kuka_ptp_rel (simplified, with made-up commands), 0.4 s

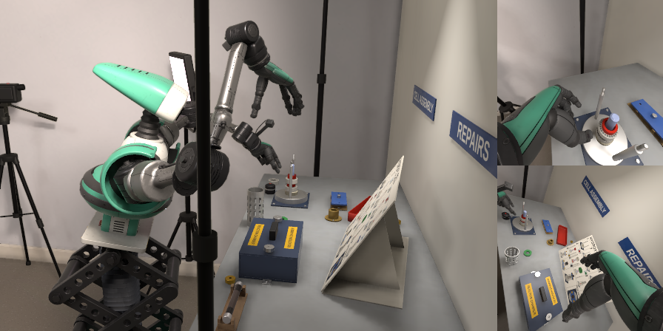R joints 127 50 -48 90 -85 115 -159, 434 -245 423, 0 -1 -100, 91 42 0, 96, tips 15 -12 123, 21 106 124, 4 106 125, -13 107 122, -28 104 102. L joints 133 67 -115 129 53 -92 148, 536 279 119, 55 -15 -82, -26 -97 0, 34, tips 15 -13 125, 15 -80 126, 6 -43 71, -10 -40 63, -22 -40 57. Torso joints 172. Base. Camera 253 -1455 629, 9 96 -28, 100 -9 1

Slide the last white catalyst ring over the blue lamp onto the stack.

R: PTP_REL {A1 -0.47, A2 0.39, A3 0.01, A4 0.40, A5 0.10, A6 -0.27, A7 -0.03}
L: PTP_REL {A1 -1.29, A2 14.86, A3 -3.74, A4 -2.94, A5 -7.89, A6 10.31, A7 -12.25}
L: GRIP(35.9)
L: SET_middle({middle_x 0.0, middle_y -0.8, middle_z 1.1})
L: SET_ring({ring_x 0.1, ring_y -0.1, ring_z 2.2})
SET_torso({t1 1.8})
